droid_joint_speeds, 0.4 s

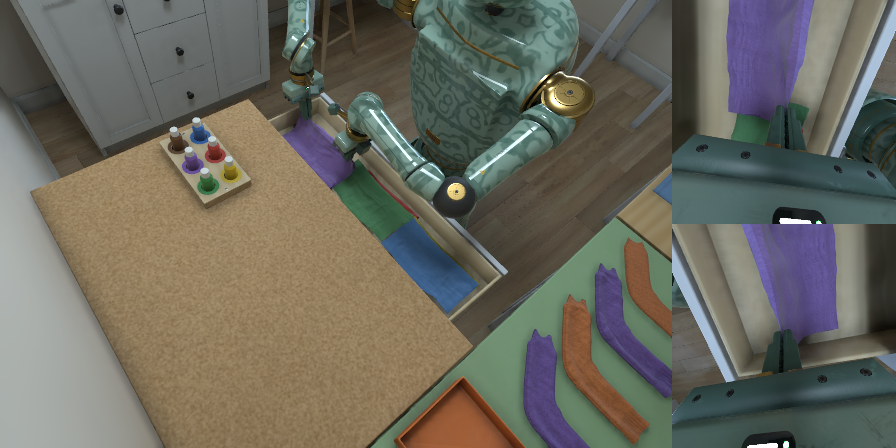R joints 100 71 -103 124 -117 81 -61, 421 -281 750, -5 18 -98, 100 0 -5, 2. L joints 82 5 -84 99 -143 105 -31, 415 -86 752, -6 -18 -98, -100 0 6, 2. Torso joints 180. Base. Camera 992 445 1636, -39 -36 -85, -79 61 11

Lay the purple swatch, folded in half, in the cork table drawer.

[-0.20, 0.05, -0.08, 0.07, -0.10, -0.17, 0.11, 0.97, -0.18, 0.01, -0.10, 0.07, -0.07, -0.09, 0.13, 0.97, 0.000, 0.000, 0.000, 0.000]
